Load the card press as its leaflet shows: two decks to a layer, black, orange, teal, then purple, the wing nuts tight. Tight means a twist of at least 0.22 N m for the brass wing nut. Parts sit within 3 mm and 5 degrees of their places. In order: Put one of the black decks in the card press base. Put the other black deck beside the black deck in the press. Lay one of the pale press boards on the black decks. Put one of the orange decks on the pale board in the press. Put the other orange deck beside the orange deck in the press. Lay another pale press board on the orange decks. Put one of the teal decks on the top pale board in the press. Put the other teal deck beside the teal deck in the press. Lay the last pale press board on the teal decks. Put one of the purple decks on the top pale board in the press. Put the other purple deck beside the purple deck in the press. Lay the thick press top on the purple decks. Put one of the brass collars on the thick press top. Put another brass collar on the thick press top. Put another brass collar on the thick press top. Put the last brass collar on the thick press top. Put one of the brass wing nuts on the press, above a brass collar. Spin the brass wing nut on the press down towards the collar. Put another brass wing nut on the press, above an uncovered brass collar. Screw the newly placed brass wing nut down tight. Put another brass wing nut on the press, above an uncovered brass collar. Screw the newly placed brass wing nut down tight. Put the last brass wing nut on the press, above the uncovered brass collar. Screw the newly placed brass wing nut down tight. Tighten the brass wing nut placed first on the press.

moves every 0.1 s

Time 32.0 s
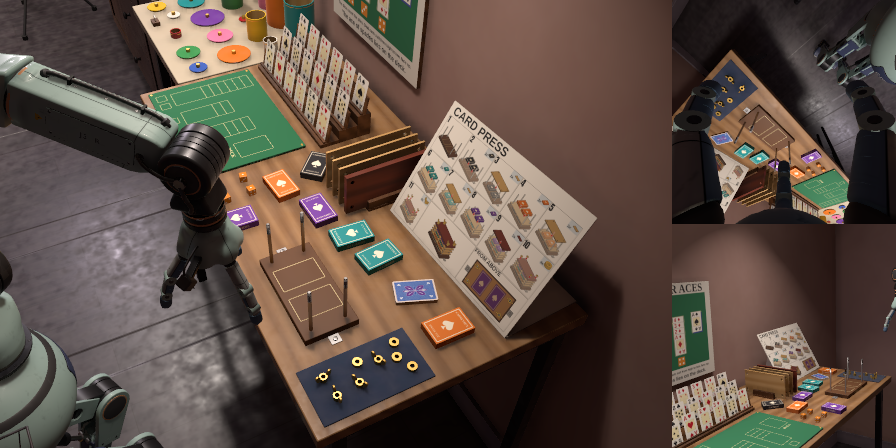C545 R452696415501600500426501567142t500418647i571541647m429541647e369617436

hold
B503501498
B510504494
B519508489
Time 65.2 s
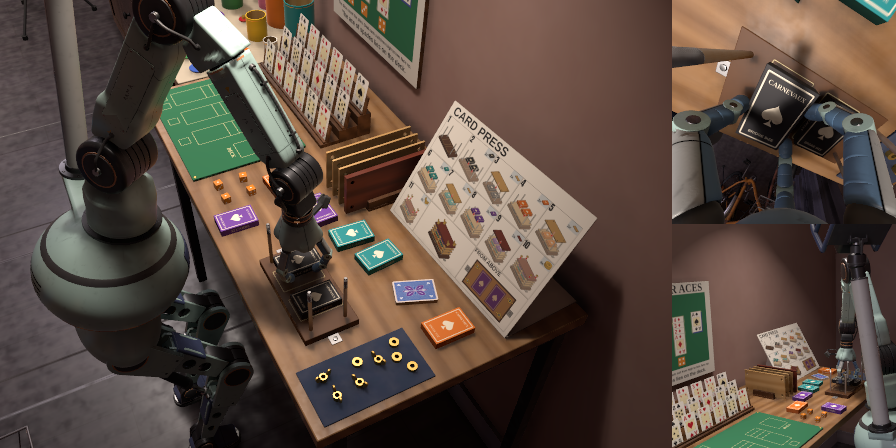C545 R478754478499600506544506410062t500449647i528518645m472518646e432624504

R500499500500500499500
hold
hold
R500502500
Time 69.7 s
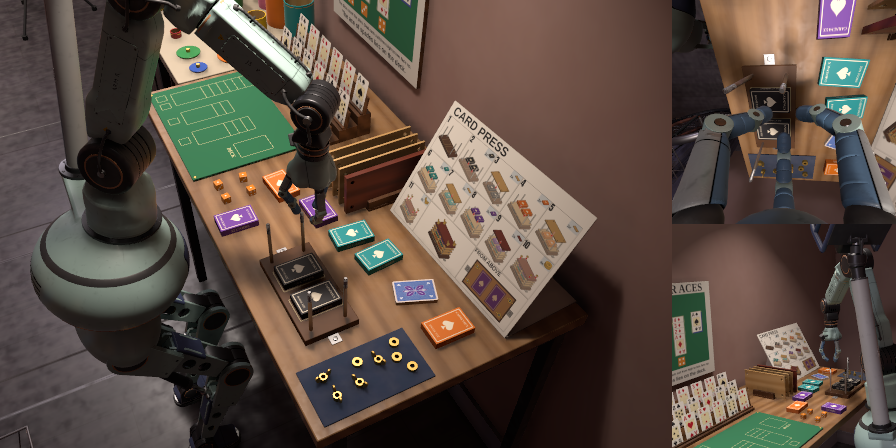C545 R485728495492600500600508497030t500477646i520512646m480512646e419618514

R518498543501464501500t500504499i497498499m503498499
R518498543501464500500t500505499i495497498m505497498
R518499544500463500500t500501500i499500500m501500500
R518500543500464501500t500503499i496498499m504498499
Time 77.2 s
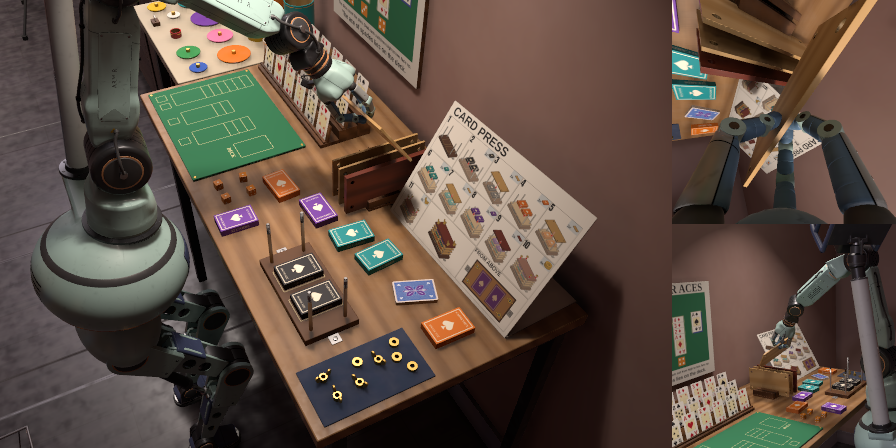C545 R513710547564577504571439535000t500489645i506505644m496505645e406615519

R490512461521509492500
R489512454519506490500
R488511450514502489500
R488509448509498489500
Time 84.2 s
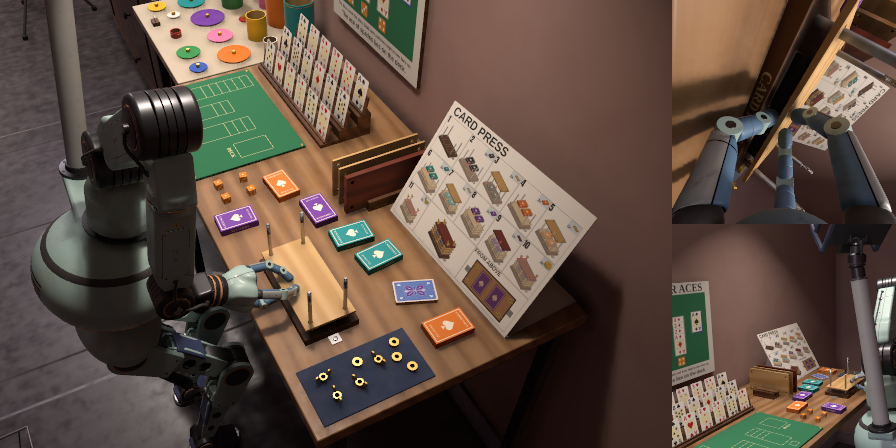C545 R472758469581542542540409514019t500484647i515509648m485511648e432646455

R486500493t500499500m499495500
R485497492t500501499i500497499m500494499
R487490493t500501500i499497499m501494499
R490481495t500501500i498499499m502495499
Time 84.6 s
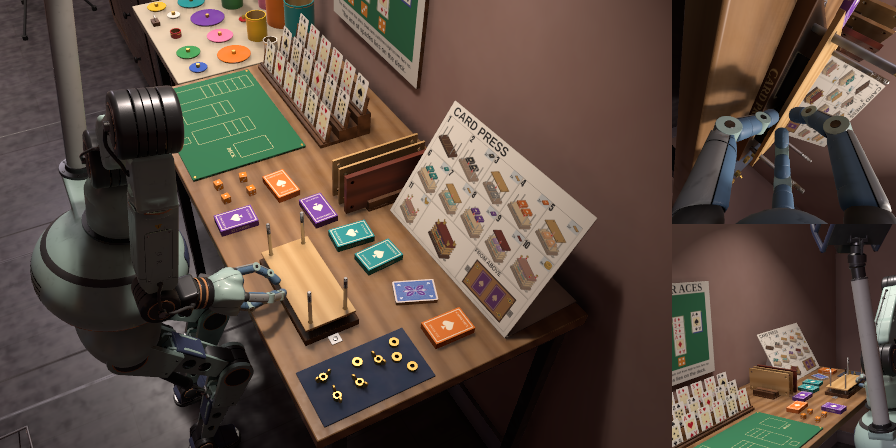C545 R466755466581542541540410514016t500484647i515506647m484505647e427644453

R494479497i498501499m503501499
R497482499i498501500
R499489500m502503500
hold
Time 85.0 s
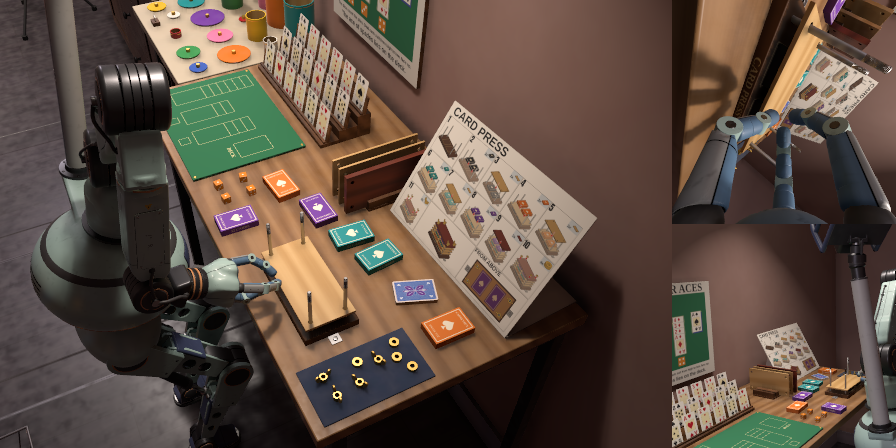C545 R465748465580543541540410514014t500485647i513507647m487507646e423637458

R500499499
hold
hold
hold
R502496500498500501500t500494500i505503500m495503500
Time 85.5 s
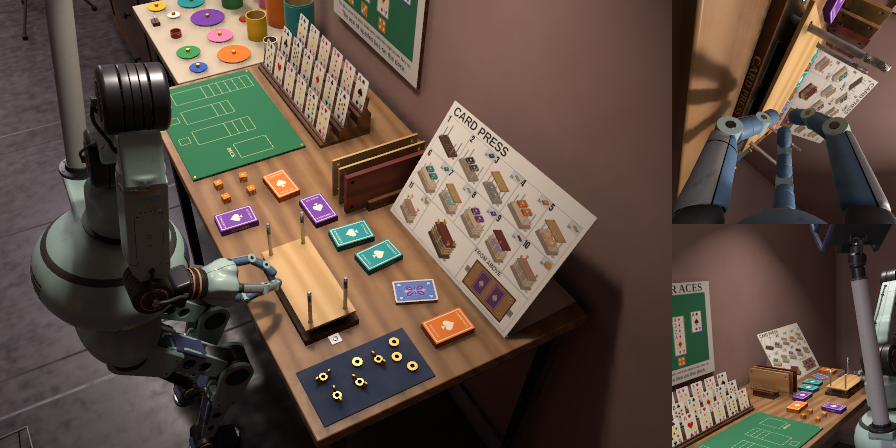C545 R465748465580542542540410514014t500485647i513507647m487508647e422637458

R506492501496501501500t500482500i515509500m484509500
R515487503491502502500t500472500i525515500m475514500
R525482503486503504500t500468500i530517500m470517500
R536478505481504505500
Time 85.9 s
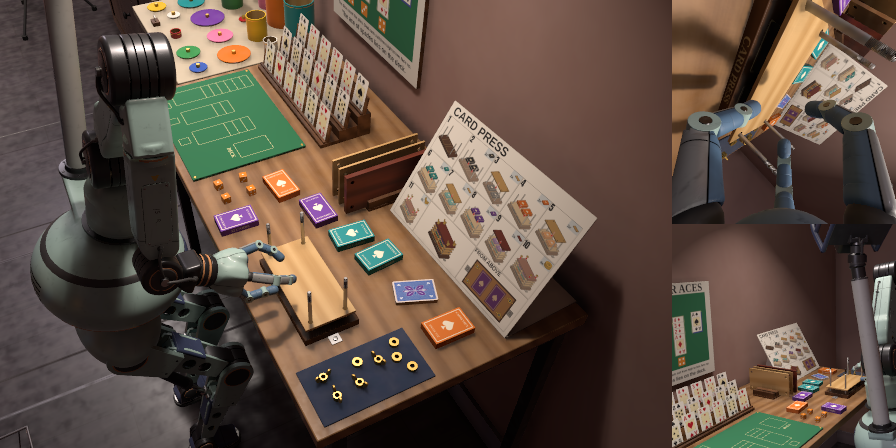C545 R471743465580550534544414525068t500457647i536521647m464521647e423629472

R544476507479505504500i512507499
R548475510480506502500
R547475513483507501500
R542477520488508501500t500499500
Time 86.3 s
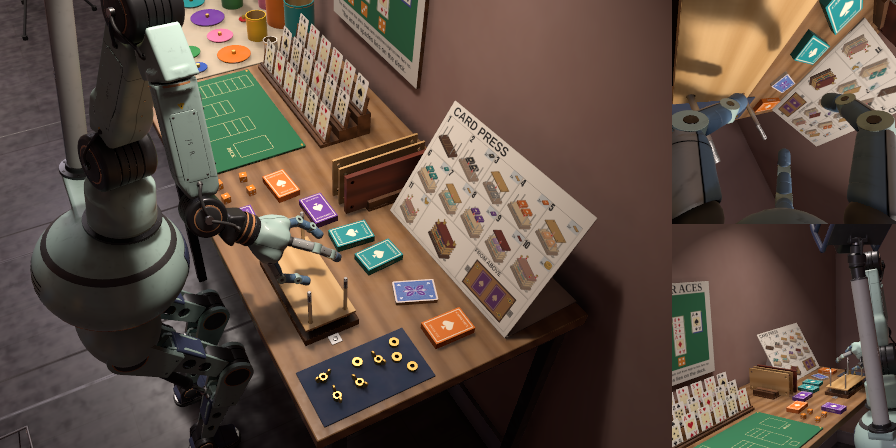C545 R491734469579560511550426545093t500446647i547527647m452528647e421620499

R533482529492508501500
R522487539496507503500
R513492548500506505500
R506495554501504506500
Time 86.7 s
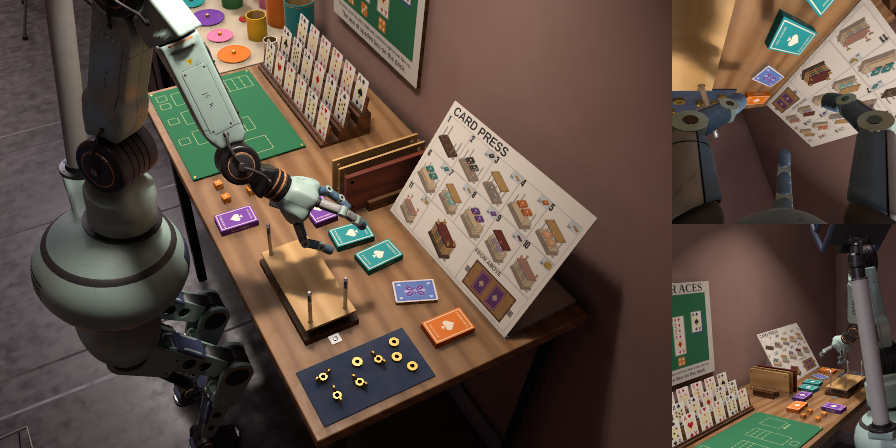C545 R501728485576565498559432544094t500445647i548527647m452528647e412616514

R501498556501500507500
R499499556500496508500
R497501555499492510500
R492505553497490512500
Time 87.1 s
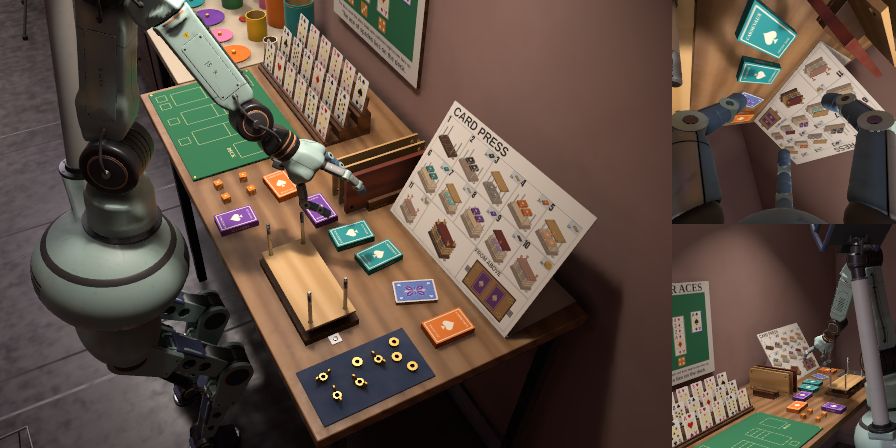C545 R500728509568574500565440547094t500445647i548527647m452528647e403615518

R487509548495489512500
R485512539495490511500
R484513530495492510500
R484514527496492510500
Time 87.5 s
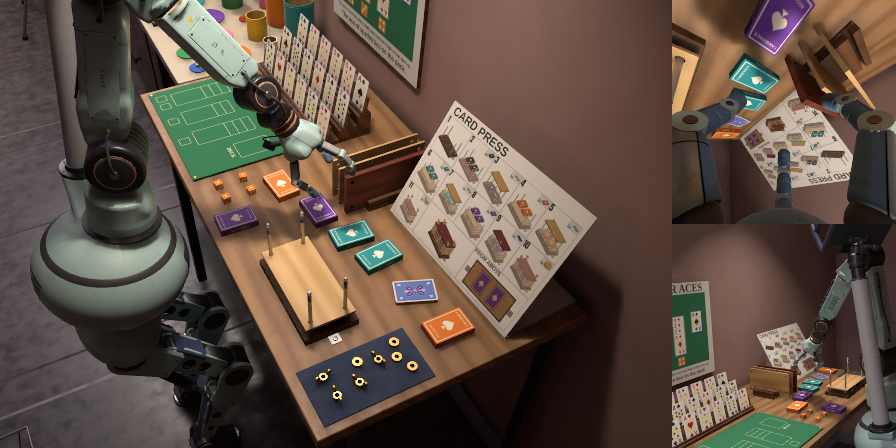C545 R493732526555584502566456560094t500445647i548528647m452528647e401614518

R481515529495492511500
R476517535494492514500
R472519540495495516500
R471520541497501519500
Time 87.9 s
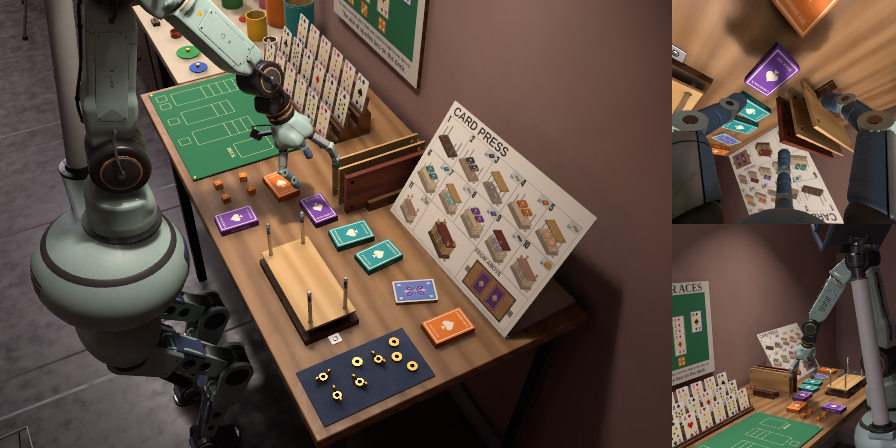C545 R483739540537593499567474570094t500445647i548528647m452528647e406615519

R472521539500507520500
R474523537504513521500
R477524532506515519500
R484524524505513515500
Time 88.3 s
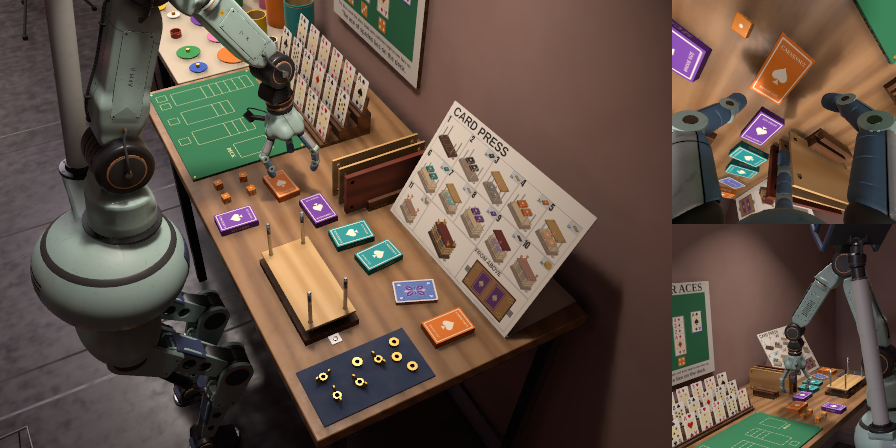C545 R470748555509600497582494558094t500445647i548528647m452528647e417619527

R490522515504509510500
R496517507503505505500
R499511501
hold
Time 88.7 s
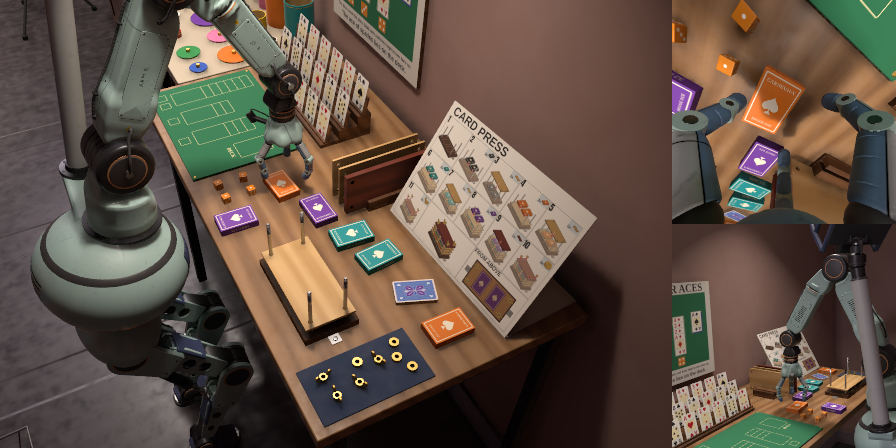C545 R467756559500600500587500550094t500445647i548528647m452528647e424623531

hold
hold
hold
hold
R500504499
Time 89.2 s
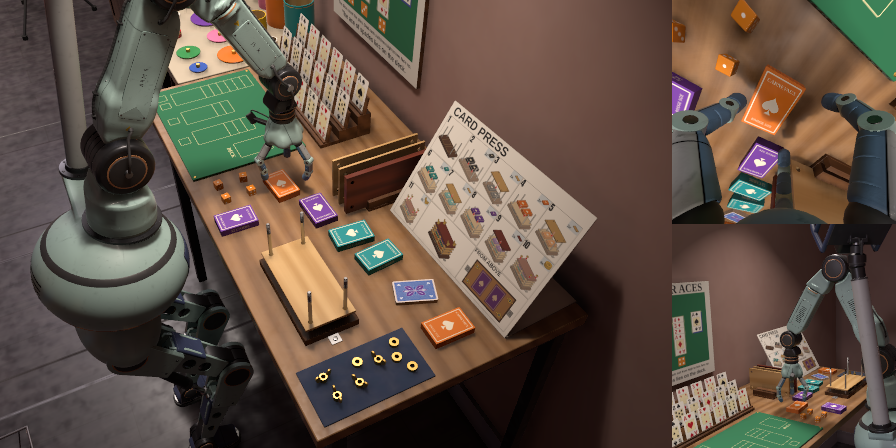C545 R467756559500600501587500550094t500445647i548528647m452528647e424623531

R500510497
R500517496500499500500
R499520496
R500517498
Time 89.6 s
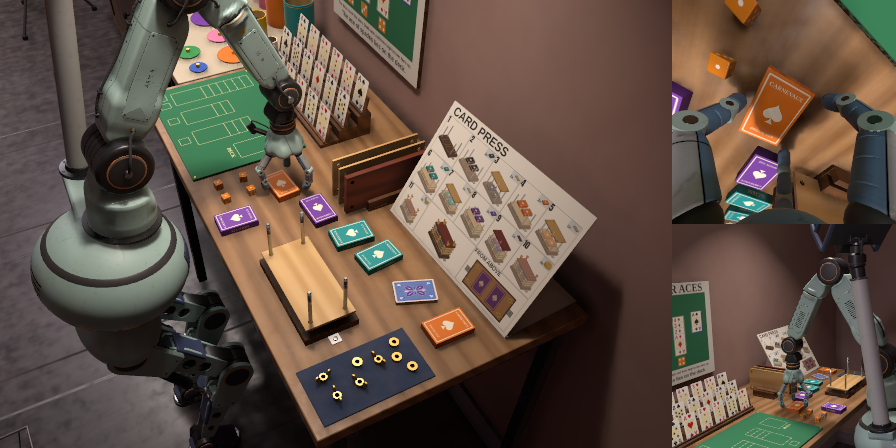C545 R467763557500600500586500551094t500445647i548528647m452528647e429625534

R500512499
R500505500
hold
hold
R500500500t500506500i495497500m505497500
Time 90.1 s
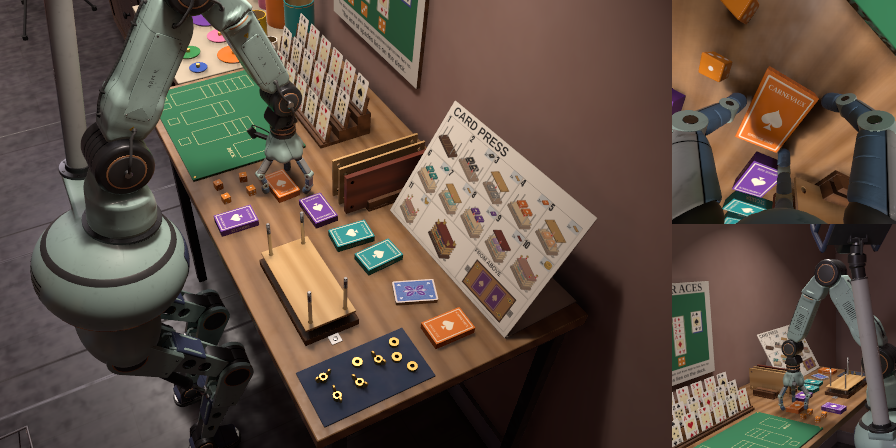C545 R467765557500600501586500551094t500445647i548528647m452528647e431627535

Rt500512500i489494500m510494500
Rt500511500m510494500
Rt500498500i490494500m510494500
Rt500502500i499498500m502498500
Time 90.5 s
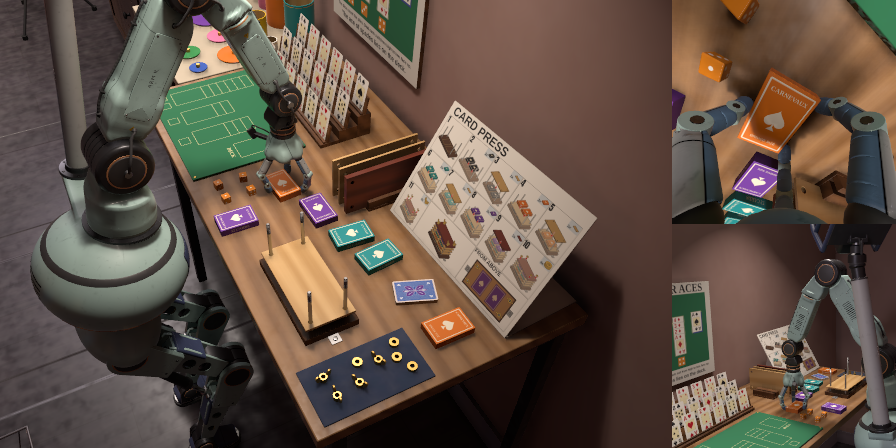C545 R467765557500600501586500551076t500452647i538523647m461523647e431627535

Rt500507499i497496499m503497499
Rt500513498i495495498m505495498
Ri494494498
R500499500t500514498i492492498m507492498
R500494499500501500500t500512498
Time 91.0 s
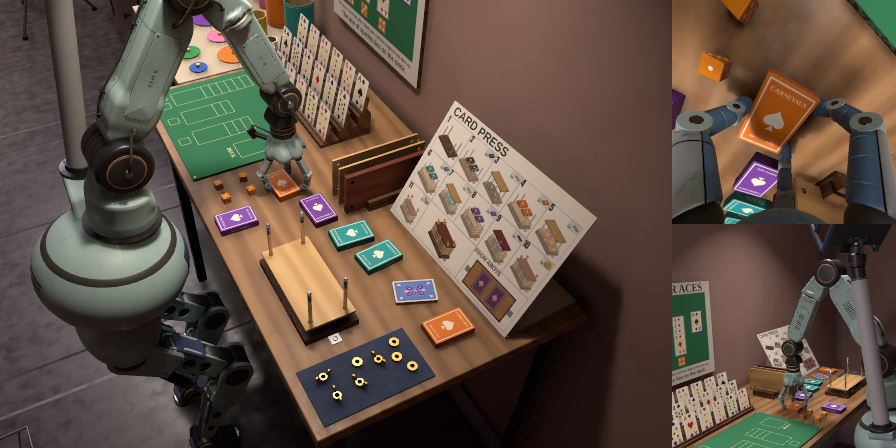C545 R467765557500600501586500551072t500453647i536522646m464522646e431627535

R501488496500503500500i491493498m509493498
R502480488500509500500
R502474479500517500500
R503472470500526500500i496493499
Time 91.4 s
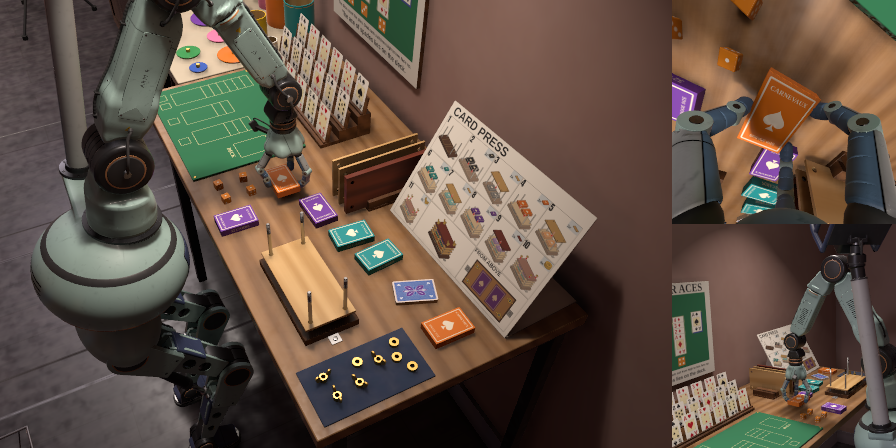C545 R468757552500600501592499538067t500453647i532522645m468523645e425622530

R505473463499532501500i497492499m503492499
R506474460499535501500
R505474460499535500500
R504473459499536500500i498491499m502491499
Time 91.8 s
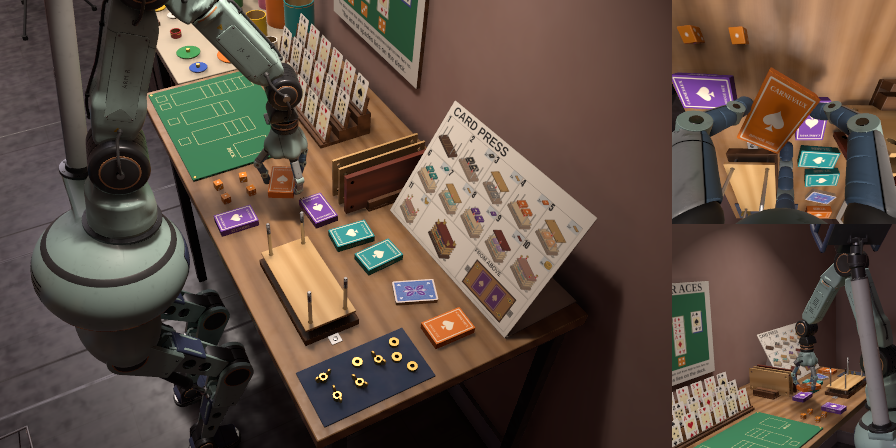C545 R470746536500600501599500489067t500453647i532522645m468522645e415618521

R504473459499536500500
R504473459499536500500
R504473459499536500500
R505475458499535501500
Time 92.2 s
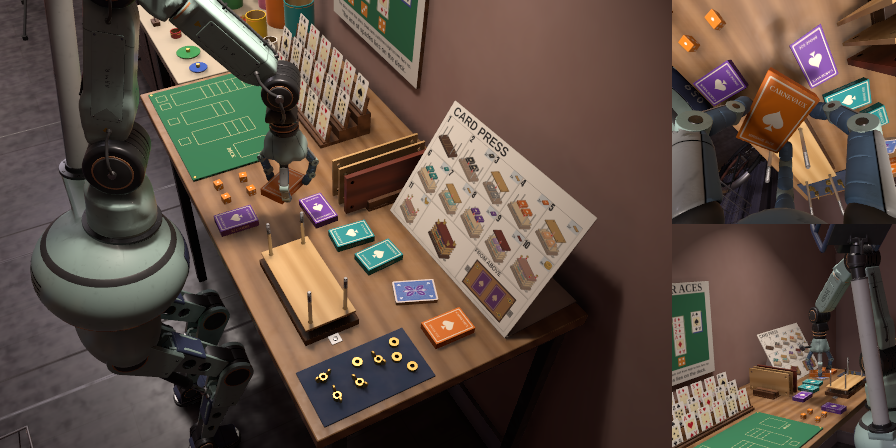C545 R472734518501600501579500439067t500453646i532521645m468522645e405615518

R506477457499534501500i499491499m501491499
R508479455499528500500
R509480454499520500500
R509480452499512500500
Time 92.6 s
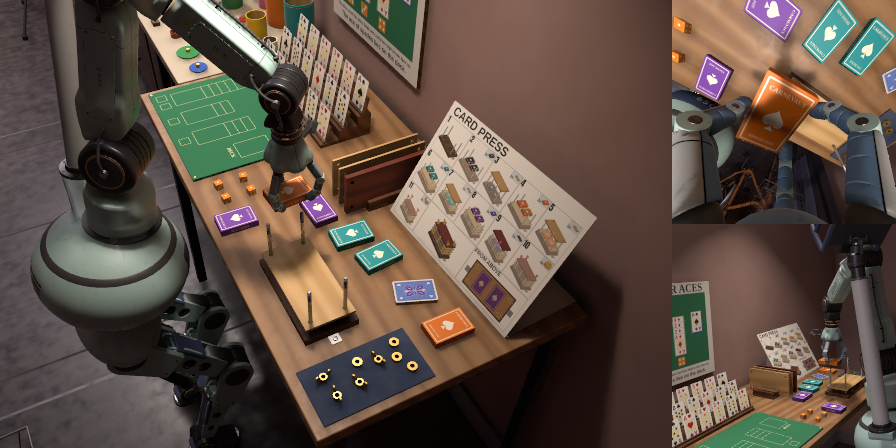C545 R475725499501600501548501412067t500452646i532521645m468521645e404615518

R509483453
R507496461i500491499m500491499
R506510470499500501500
R504529482
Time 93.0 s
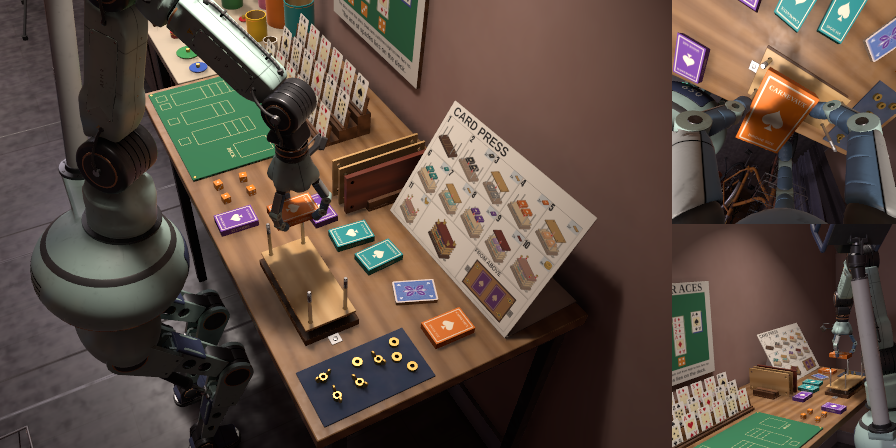C545 R478722482500600501543501410067t500452646i532521645m468521645e411616514

R503543492
R501548498
R500544500
R500532501
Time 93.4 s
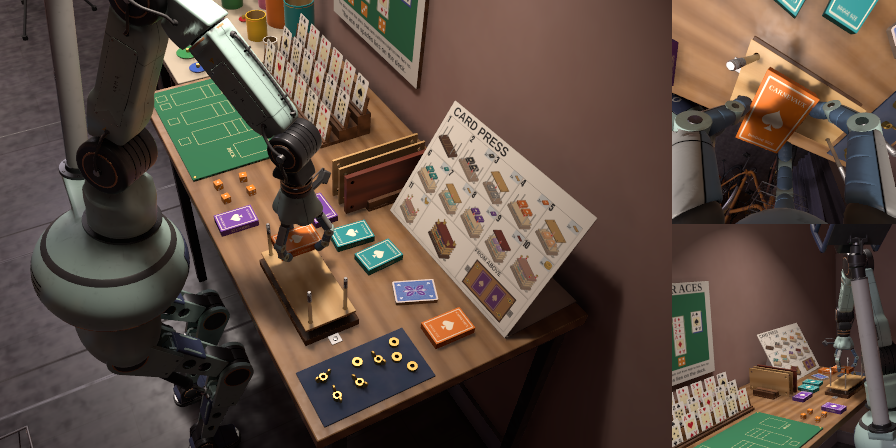C545 R479742480500600501544501410067t500452646i532521645m468521645e423620509

R500520501
R500509500
hold
hold
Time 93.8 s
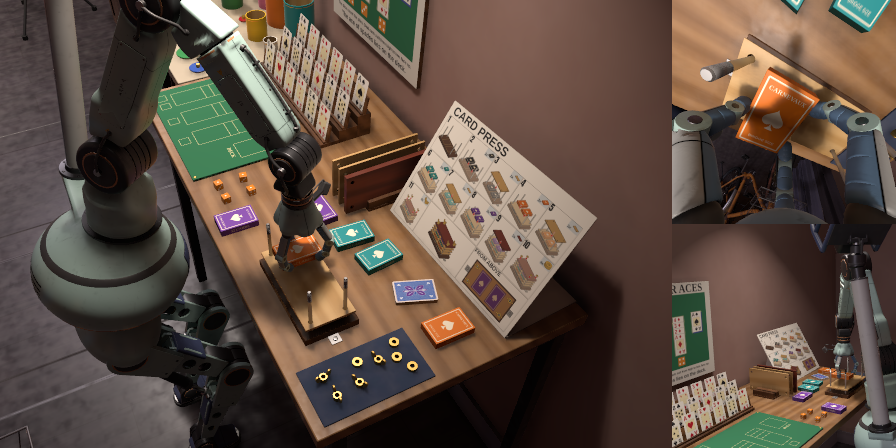C545 R479747480500600500544500410067t500452646i532521645m468521645e426621508

hold
hold
R500502499
R500505499
R500509498501500499500
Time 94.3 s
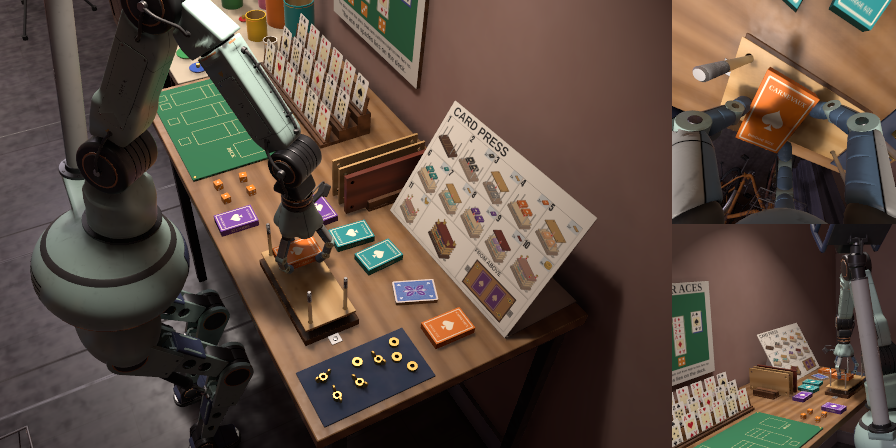C545 R479748479500600500544500410067t500452646i532521645m468521645e427622508

R500513497
R499515497
R499513499
R500509500
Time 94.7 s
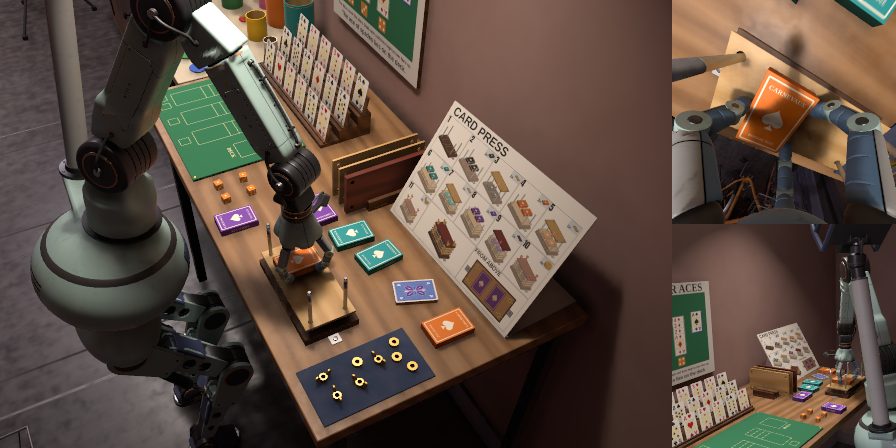C545 R478754479501600501544501410067t500452646i532521645m468521645e431624506

R500505500
hold
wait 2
Rt500507500i500496500m500496500
Rt500499500i499500500m500499500
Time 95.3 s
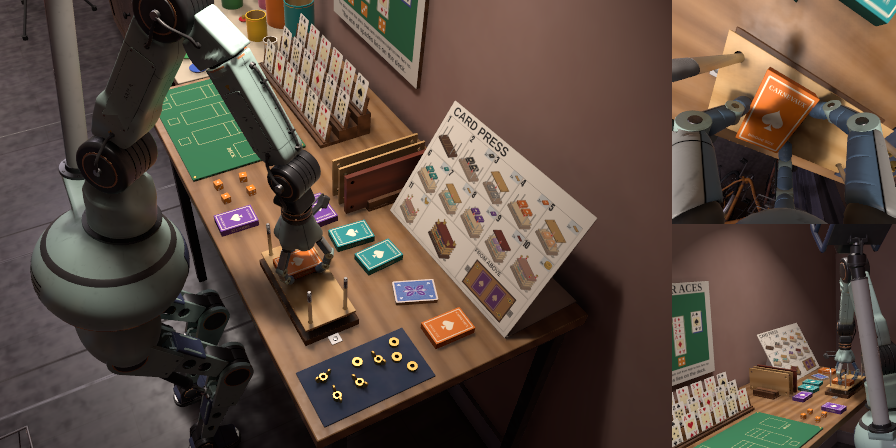C545 R478755478501600501544501410068t500452647i532521646m468521646e432624505

Rt500498500i502501500m498501500
Rt500496500i504502500m496502500
Rt500491500i515507501m486507501
Rt500491500i514506501m486506501
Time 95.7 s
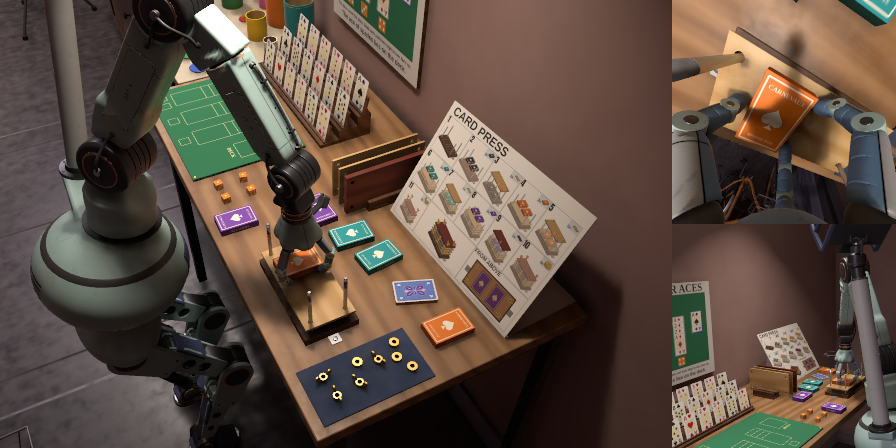C545 R478755478501600501544501410086t500444647i541525647m459525646e432624505

Rt500498499
Rt500503500i504501500m496501500
R501497500500499500500
R501492500500498500500
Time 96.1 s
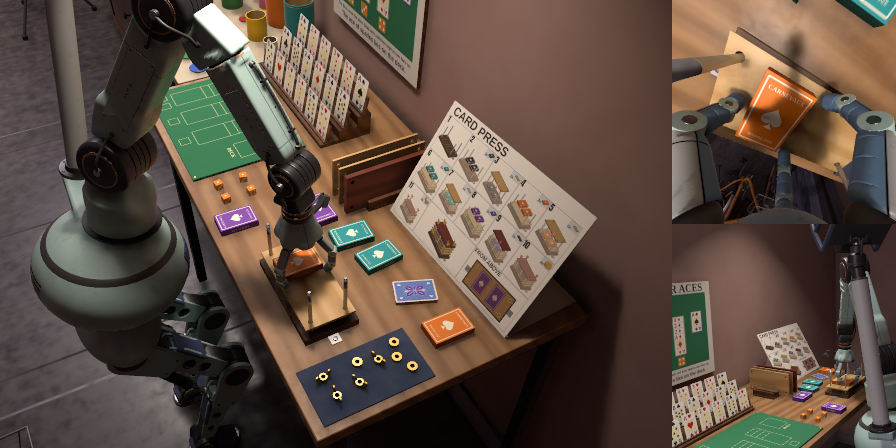C545 R479754478501600501545501411094t500445647i547528647m453527647e431624505

R505487500500494500500
R511484500500486500500
R519485499500477500500
R525490499500470500500
